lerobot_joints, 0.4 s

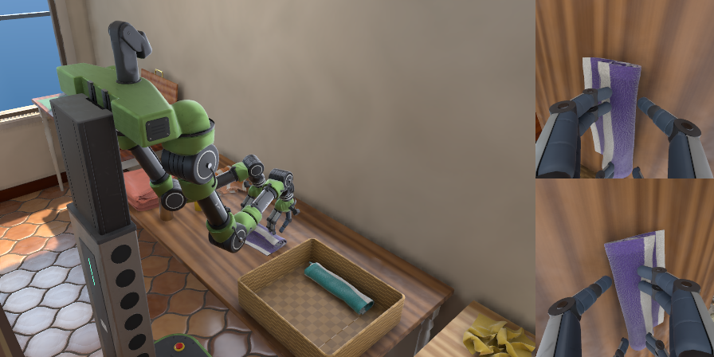R joints -16 18 89 -5 -88 -164, 542 -83 852, -35 0 -94, -94 0 35, 35, tips 0 -27 145, 12 25 147, -12 26 146. L joints -18 17 90 -6 -88 -163, 529 73 851, -35 0 -94, 94 0 -35, 35, tips 0 26 145, 12 -26 147, -12 -26 147. Torso joints 629. Base. Camera -475 -1191 1920, 57 66 -48, 76 -65 1
{"right_j1.pos": -16.3, "right_j2.pos": 17.8, "right_j3.pos": 88.8, "right_j4.pos": -5.3, "right_j5.pos": -87.5, "right_j6.pos": -164.2, "right_grip.pos": 28, "right_thumb_x.pos": 0.0, "right_thumb_y.pos": -26.6, "right_thumb_z.pos": 145.4, "right_index_x.pos": 11.5, "right_index_y.pos": 25.4, "right_index_z.pos": 146.6, "right_middle_x.pos": -11.5, "right_middle_y.pos": 25.7, "right_middle_z.pos": 146.2, "left_j1.pos": -17.9, "left_j2.pos": 16.6, "left_j3.pos": 90.3, "left_j4.pos": -6.0, "left_j5.pos": -88.3, "left_j6.pos": -162.9, "left_grip.pos": 28, "left_thumb_x.pos": 0.0, "left_thumb_y.pos": 26.5, "left_thumb_z.pos": 145.4, "left_index_x.pos": 11.5, "left_index_y.pos": -25.5, "left_index_z.pos": 146.8, "left_middle_x.pos": -11.5, "left_middle_y.pos": -25.6, "left_middle_z.pos": 146.8, "t1.pos": 629.3, "forward.pos": 0.0, "left.pos": 0.0, "turn_left.pos": 0.0}

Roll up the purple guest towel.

{"right_j1.pos": -16.2, "right_j2.pos": 17.3, "right_j3.pos": 85.5, "right_j4.pos": -5.3, "right_j5.pos": -83.9, "right_j6.pos": -163.9, "right_grip.pos": 27, "right_thumb_x.pos": 0.0, "right_thumb_y.pos": -26.2, "right_thumb_z.pos": 145.3, "right_index_x.pos": 11.5, "right_index_y.pos": 25.9, "right_index_z.pos": 146.6, "right_middle_x.pos": -11.5, "right_middle_y.pos": 25.8, "right_middle_z.pos": 146.2, "left_j1.pos": -18.0, "left_j2.pos": 15.9, "left_j3.pos": 87.4, "left_j4.pos": -6.0, "left_j5.pos": -84.6, "left_j6.pos": -162.5, "left_grip.pos": 28, "left_thumb_x.pos": 0.0, "left_thumb_y.pos": 26.2, "left_thumb_z.pos": 145.4, "left_index_x.pos": 11.5, "left_index_y.pos": -25.6, "left_index_z.pos": 146.7, "left_middle_x.pos": -11.5, "left_middle_y.pos": -25.7, "left_middle_z.pos": 146.7, "t1.pos": 629.3, "forward.pos": 0.0, "left.pos": 0.0, "turn_left.pos": 0.0}
